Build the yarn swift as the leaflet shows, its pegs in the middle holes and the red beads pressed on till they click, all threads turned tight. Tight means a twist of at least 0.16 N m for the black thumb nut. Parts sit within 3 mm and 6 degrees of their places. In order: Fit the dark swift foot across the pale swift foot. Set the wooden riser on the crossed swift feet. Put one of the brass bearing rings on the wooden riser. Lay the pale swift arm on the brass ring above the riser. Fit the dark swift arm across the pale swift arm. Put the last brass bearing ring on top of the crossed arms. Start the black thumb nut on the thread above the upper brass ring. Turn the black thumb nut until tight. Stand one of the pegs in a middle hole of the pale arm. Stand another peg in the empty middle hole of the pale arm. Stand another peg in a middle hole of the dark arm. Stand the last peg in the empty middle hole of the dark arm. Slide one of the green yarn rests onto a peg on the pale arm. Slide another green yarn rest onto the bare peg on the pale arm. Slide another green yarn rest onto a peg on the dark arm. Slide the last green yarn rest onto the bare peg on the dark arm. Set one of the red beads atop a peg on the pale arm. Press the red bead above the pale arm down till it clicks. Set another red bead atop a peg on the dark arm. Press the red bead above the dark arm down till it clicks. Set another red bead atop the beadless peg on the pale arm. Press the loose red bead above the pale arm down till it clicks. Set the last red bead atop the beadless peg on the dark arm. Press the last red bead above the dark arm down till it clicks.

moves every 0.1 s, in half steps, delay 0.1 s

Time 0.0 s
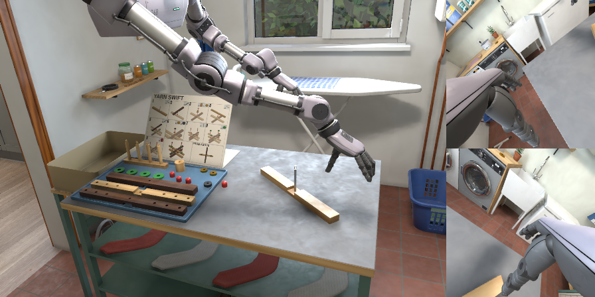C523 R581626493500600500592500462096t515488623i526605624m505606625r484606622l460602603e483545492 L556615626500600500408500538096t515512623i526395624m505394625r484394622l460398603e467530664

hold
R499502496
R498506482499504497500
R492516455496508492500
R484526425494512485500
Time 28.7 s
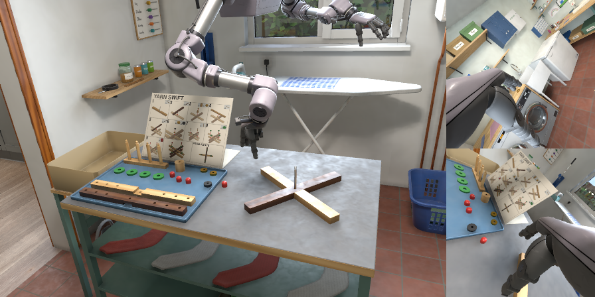C523 R505626546500600501475499597096t515488623i526602626m505606625r489540566l473538560e457548559 L651558661537591480456536582096t515512623i526395624m505394625r484394622l460398603e583523762

B448500434
B456500445
B465500456
B478499471
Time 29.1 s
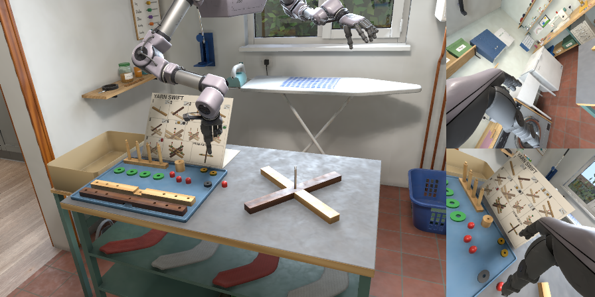C523 R473626560501600501491499600096t515488623i526602625m505606625r489540566l473538560e424548584 L636558650534591474470536588096t515512623i526395624m505394625r484394622l460398603e586523760

B491500487
hold
hold
hold
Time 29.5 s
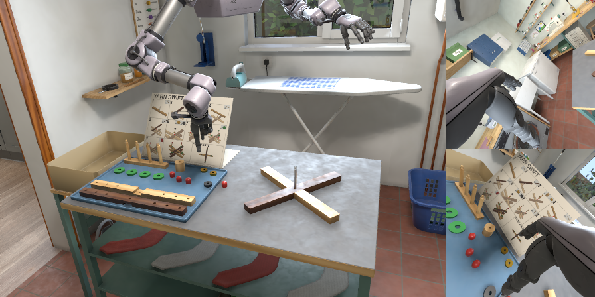C523 R464626565501600501497500600096t515488623i526602625m505606625r489540566l473538560e415548592 L631558647532591473474536590096t515512623i526395624m505394625r484394622l460398603e586523760

hold
hold
hold
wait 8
R485510512500494500500t500508502i500499500m500497500
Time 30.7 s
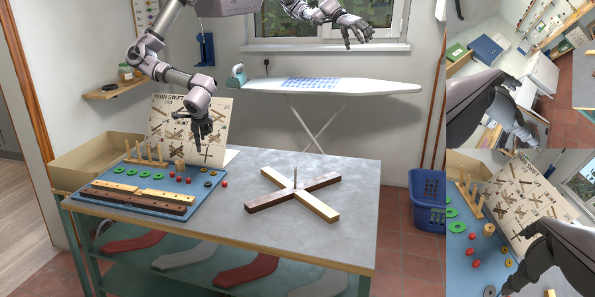C523 R464626565501600501497499600096t515488623i526603625m505606625r489540566l473538560e416548592 L631558647532591473474536590096t515512623i526395624m505394625r484394622l460398603e586523760

R471520524500488500500t500512502i500495500m500493500
R453532539500482500500t500513501i499493500m500491500
R444536546500480500500t500512500i500495499m500490500
R435542554499476502500t500510500i500496498m500490500
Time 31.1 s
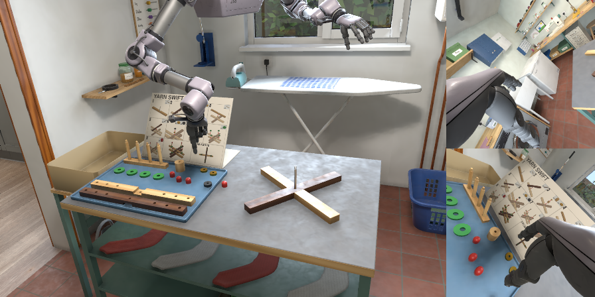C523 R457631571501600501487499599080t515501625i525594627m505598625r489540566l473538560e414548596 L631558647532591473474536590096t515512623i526395624m505394625r484394622l460398603e586523760

R432544555497474501500t500505500i500495499m500489500
R437544552500474500500t500506500i499493500m500489500
R441540549500476500500i499491500m500495500
R453532539499482502500i500496500m500495500
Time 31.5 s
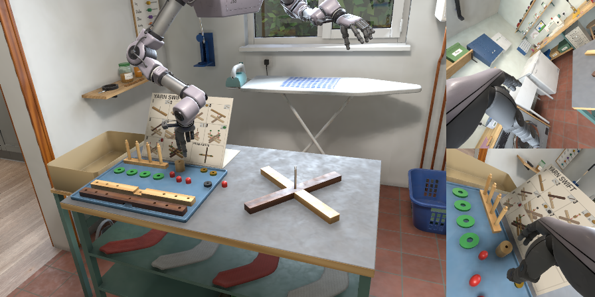C523 R444640582501600501470499595061t515510625i524587626m505584625r489540566l473538560e412548609 L631558647532591473474536590096t515512623i526395624m505394625r484394622l460398603e586523760

R464524530499486502500t500502500i500496500
R480512516t500503500i500499500
Rt501515498i499492499m500493499r500500498l500500498
R498500499t500500499i500500499m500499500r500499500l500500499
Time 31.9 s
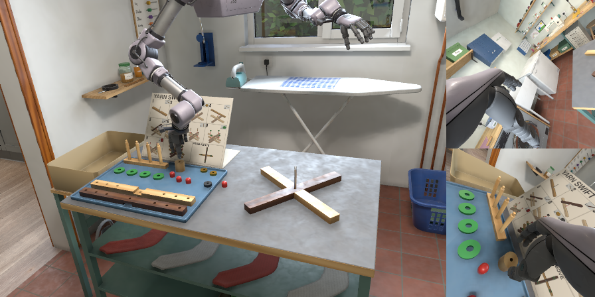C523 R437644587500600501462500592052t515514625i524582626m505581625r489540566l473538560e412548616 L631558647532591473474536590096t515512623i526395624m505394625r484394622l460398603e586523760

Rt500496500i500501500m500502500
Rr500500501l500500501
hold
hold
hold
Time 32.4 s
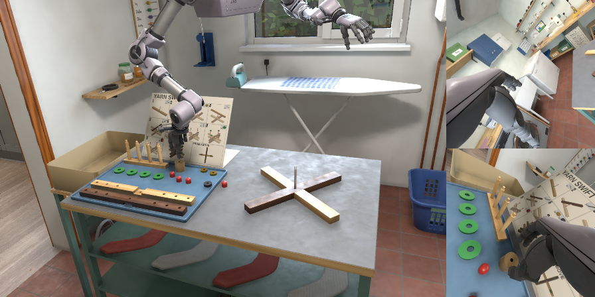C523 R437644587500600500462500592053t515513624i524581625m505581625r489540566l473538559e412548616 L631558647532591473474536590096t515512623i526395624m505394625r484394622l460398603e586523760

hold
R501500498
hold
hold
R500500500
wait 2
R503518503
R505536504498500499500
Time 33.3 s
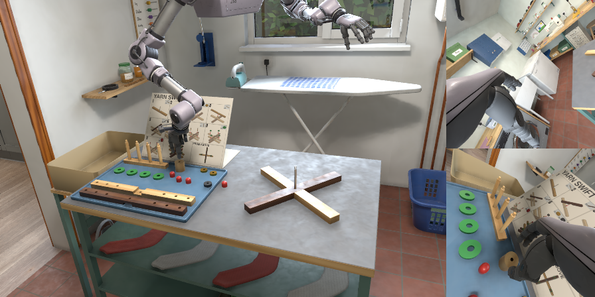C523 R437644587500600500462500592053t515513624i524581625m505581625r489540566l473538559e412548616 L631558647532591473474536590096t515512623i526395624m505394625r484394622l460398603e586523760

R507546504
R504546501
R502540501
R502528501
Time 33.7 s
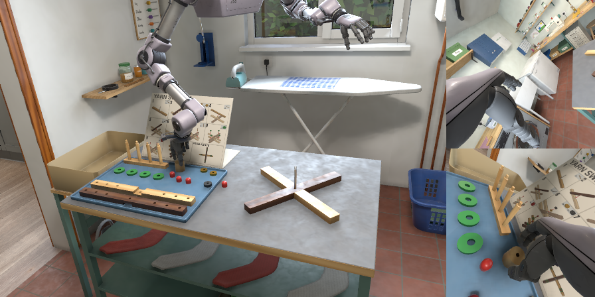C523 R438654588500600500462500592053t515513624i524581625m505581625r489540566l473538559e419554618 L631558647532591473474536590096t515512623i526395624m505394625r484394622l460398603e586523760

R500514500
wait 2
R500500500
Rt500503500i500498500m500499500
Rt500506500i500495500m500495500
hold
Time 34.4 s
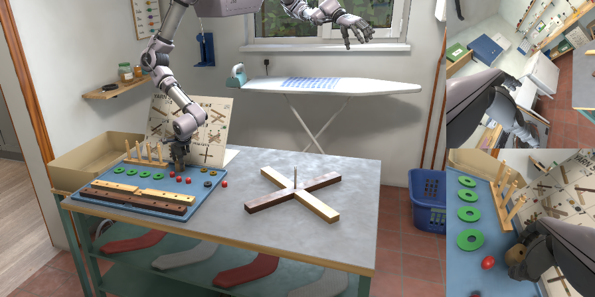C523 R438656588500600500462500592052t515513624i524581625m505581625r489540566l473538559e422556618 L631558647532591473474536590096t515512623i526395624m505394625r484394622l460398603e586523760

Rt500504500i500495500m500495500
Rt500504500i500495500m500496500
Ri500495500m500496500
Rt500503500i500495500m500496500
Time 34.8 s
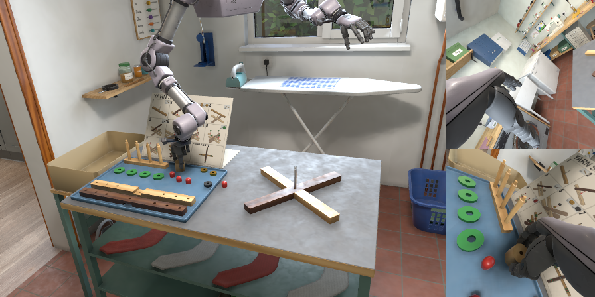C523 R438656588500600500462500592041t515519624i523575625m505575625r489540566l473538559e422556618 L631558647532591473474536590096t515512623i526395624m505394625r484394622l460398603e586523760

Rt500504500i500495500m500496500
Rt500499500i500499500m500496500
Rm500499500
Rt501511498i500494499m500497499r500500499l500500499
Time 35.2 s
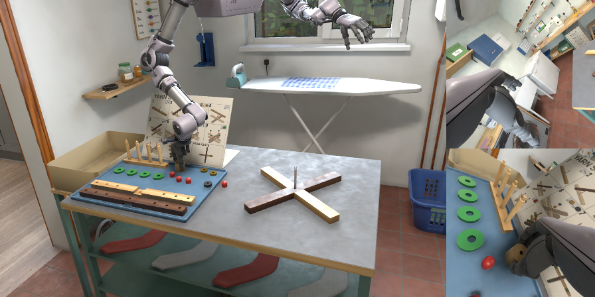C523 R438656588500600500462500592035t515520625i523570626m505570625r489540566l473538559e422556618 L631558647532591473474536590096t515512623i526395624m505394625r484394622l460398603e586523760

Rt501523494i499489497m500493497r500500497l500500497
R500496500m500492497
R500478500i499489497m500490497r500500497l500500498
R503458499t502519495r500500497l500500498
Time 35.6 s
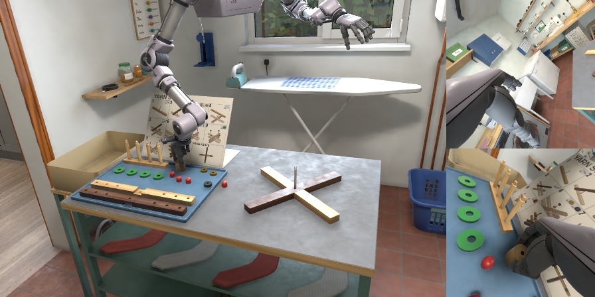C523 R439656588500600500462500593030t515524624i522568625m505570625r489540563l473538557e422555618 L631558647532591473474536590096t515512623i526395624m505394625r484394622l460398603e586523760

R518450489500510500500t503520495m500489496r500500497l500500498
R542454476500520500500t503523494i499488497m500488496r500500497l500500498
R563464465500530500500t503526492i499487496m500487495r500501497l500501498
R577476461500536500500t503527491i499486496m500486495r500501497l500501498
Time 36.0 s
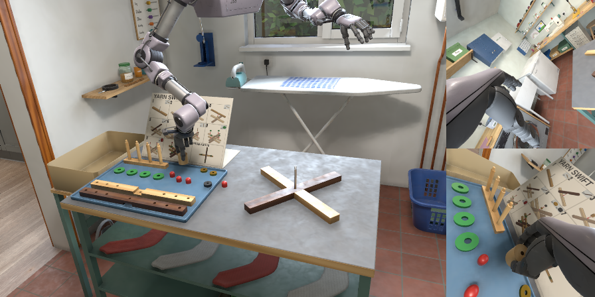C523 R444646584500600499471501596030t515524624i522568625m505570625r489540559l473538554e417552616 L631558647532591473474536590096t515512623i526395624m505394625r484394622l460398603e586523760

R580482458500538500500l500501498
R582484458501538498500r500501498l500501498
R580484458501540498500
R580484458501540498500
